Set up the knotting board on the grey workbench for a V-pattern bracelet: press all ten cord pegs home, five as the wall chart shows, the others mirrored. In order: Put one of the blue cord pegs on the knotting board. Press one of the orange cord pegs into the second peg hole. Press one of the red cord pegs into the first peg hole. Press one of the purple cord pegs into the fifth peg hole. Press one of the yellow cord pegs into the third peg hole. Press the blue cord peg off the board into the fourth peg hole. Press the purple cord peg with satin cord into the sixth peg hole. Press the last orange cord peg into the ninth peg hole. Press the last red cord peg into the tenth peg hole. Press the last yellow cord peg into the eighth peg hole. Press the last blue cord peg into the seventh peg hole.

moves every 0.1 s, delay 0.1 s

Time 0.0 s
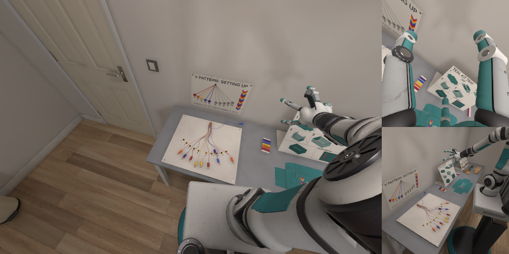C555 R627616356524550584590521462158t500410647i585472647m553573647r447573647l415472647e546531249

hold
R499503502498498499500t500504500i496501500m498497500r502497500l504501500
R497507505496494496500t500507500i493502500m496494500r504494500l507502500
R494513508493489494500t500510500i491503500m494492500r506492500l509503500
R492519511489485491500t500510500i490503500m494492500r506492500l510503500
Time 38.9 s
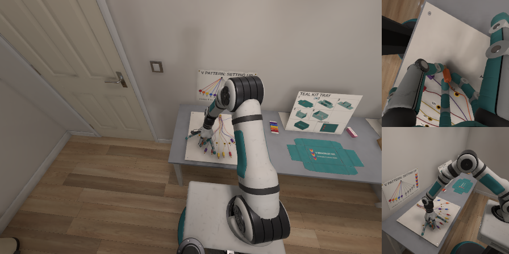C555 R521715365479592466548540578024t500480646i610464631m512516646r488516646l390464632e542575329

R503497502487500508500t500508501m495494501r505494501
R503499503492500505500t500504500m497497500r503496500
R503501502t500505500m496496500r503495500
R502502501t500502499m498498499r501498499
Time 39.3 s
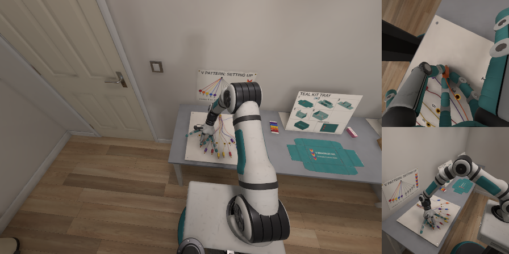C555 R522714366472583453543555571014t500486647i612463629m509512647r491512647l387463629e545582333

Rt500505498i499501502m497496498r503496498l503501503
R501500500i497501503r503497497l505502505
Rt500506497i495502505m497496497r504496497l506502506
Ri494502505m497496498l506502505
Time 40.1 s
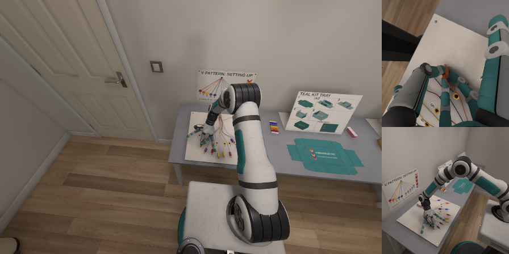C555 R522715367472583453543555571012t500487647i604466636m508511647r492511647l398467638e545582333

Rt500506497i498501502m496495497r504495497
R501494501502500497500t500513492m492490493r508490493
R500488503505501494500t500522485i499500500m488484487r512483487l498499498
R500485506508501491500t500525482i500500499m485481484r515480484l499500500
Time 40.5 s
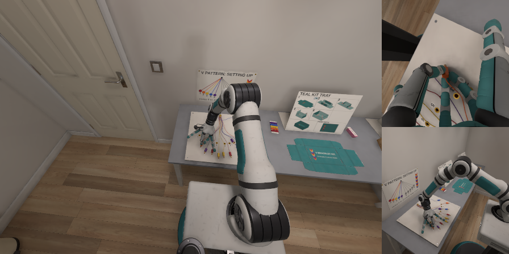C555 R522713367474585454545552572010t500488646i602467639m508511647r492511647l398467639e544579331

R501485509509501488500i499500500l501500500
R501487511511502487500i495502503
R502490512513502488500i493502504m484484485l503501502
R503493513514501490500r516480483l506502504
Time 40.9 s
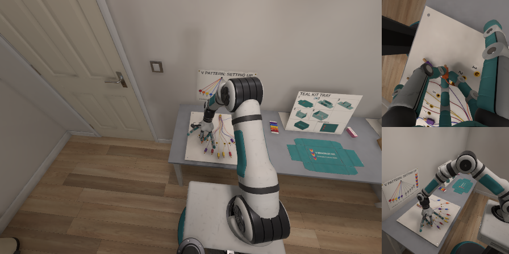C555 R523708372489594468555532577009t500489645i598468640m509508646r491511647l400467639e540570326

R504495513514501491500i494502503m485483485r515480484l507502504
R504497513515501492500i495502503l504501502
R504499512516501494500l502501501
R504501508514501496500i497501501l503501501
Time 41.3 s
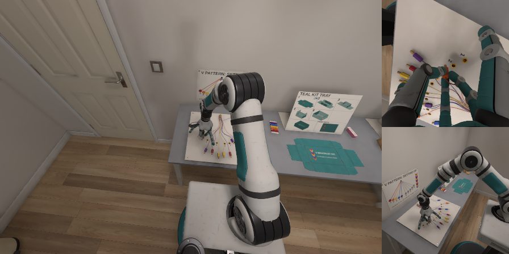C555 R524707379501599490559508581009t500490645i591471644m510508646r491511647l406469643e537565321

R503501505510500498500
R502500502506500499500
Rl503501501
hold
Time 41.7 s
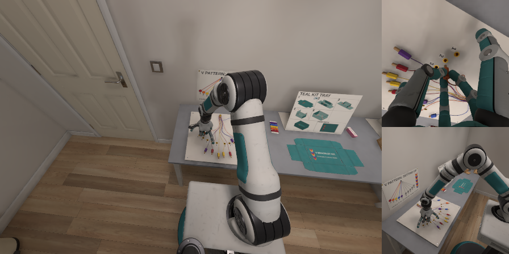C555 R525708382504600502559496580008t500492644i589471645m511507646r489509647l409470644e536563320

hold
hold
hold
hold
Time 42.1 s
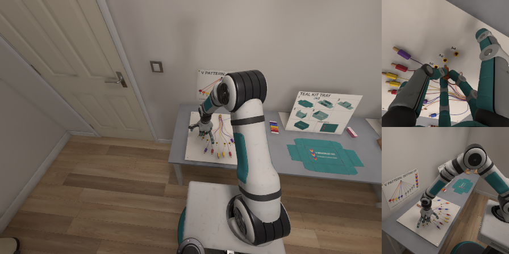C555 R525708382504600503559496580008t500492644i589471645m511507646r489509647l411471645e536563320

R499506497504500497500
R497513495507500495500
R497513495505500497500
R499509498
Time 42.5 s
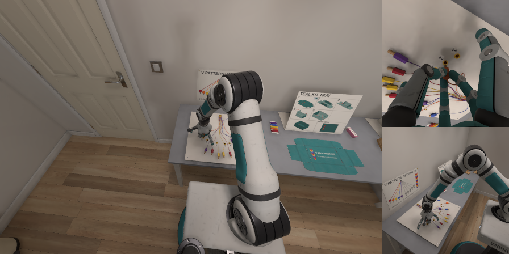C555 R525712381509599509559488580008t500492644i589471645m511507646r489509647l411471645e534565320

R501507499
R501506499
R501505499
R501506498
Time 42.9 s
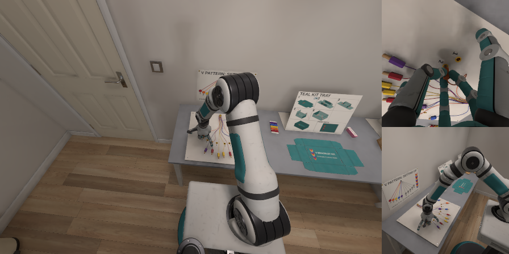C555 R524715381509599509559488580008t500492644i589471645m511507646r489509647l411471645e533567322

R501508498
R501508498
R501508497
R501509497
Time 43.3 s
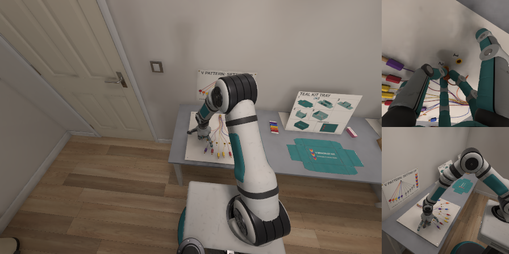C555 R524717381508599509559487580008t500492644i589471645m512508646r489509646l411471645e533568323

hold
R502505498500500500500
hold
hold
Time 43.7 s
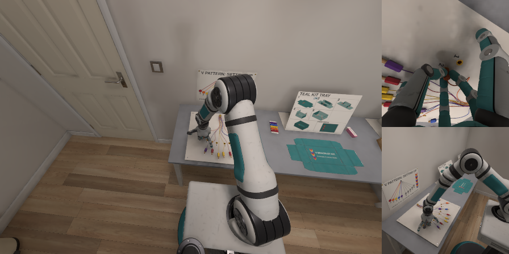C555 R524717381509599510559487580008t500493643i589471645m512507646r489509646l411471645e533568323

R501503498t500519486m484484485
R501502498t500510492i507498497m488490490r512489490l494498497
R501501498t500494500i513496493m498503497r502502497l487496493
R502499498t500484503i518494489m505512501r496512500l482494489
R501495498t500481504i513496491m506514501r495513501
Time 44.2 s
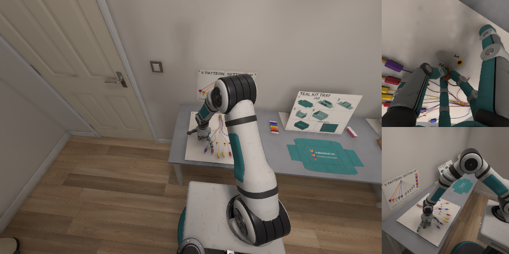C555 R525717380509599509559487580015t500488643i600468639m513511645r489512645l400468639e533568323

R501489497500499500500t500484504i512496491m505514502r494513502l489496491
R504485492498496500500t500493501i508497493m501507501r496506501l492497493
R509483486495493501500m499502500r499501500l494498495
R514485479493490502500
